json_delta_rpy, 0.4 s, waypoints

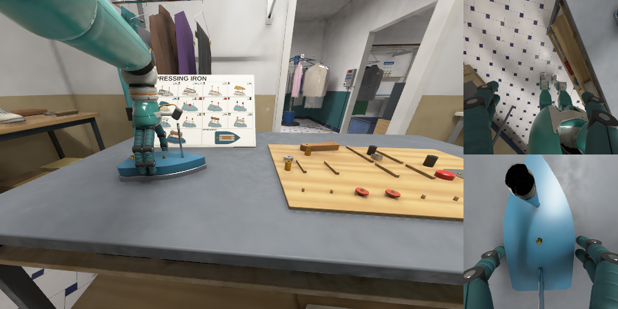R 562 -248 39, 0 0 -100, -68 73 0, 112, tips 0 -65 145, 12 64 146, -12 64 147. L 338 155 307, 0 0 -100, 0 -100 0, 126, tips 0 75 145, 12 -74 147, -12 -74 147. Base. Head -52 23. Camera 165 -73 212, 57 -72 -39, -78 -62 0

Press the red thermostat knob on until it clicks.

{"right": {"position": {"x": -12.4, "y": -8.7, "z": 65.0}, "rotation": {"roll": 0.0, "pitch": -0.1, "yaw": 0.0}, "grip": 0.68, "thumb": {"thumb_x": 0.0, "thumb_y": 12.0, "thumb_z": 0.0}, "index": {"index_x": 0.0, "index_y": -15.0, "index_z": 0.0}, "middle": {"middle_x": 0.0, "middle_y": -14.1, "middle_z": -0.3}}, "left": {"position": {"x": -0.1, "y": 0.0, "z": 0.2}}, "base": {"forward": 0.0, "left": 0.1, "turn_left": 0.0}, "head": {"pan": 0.1, "tilt": 0.0}}
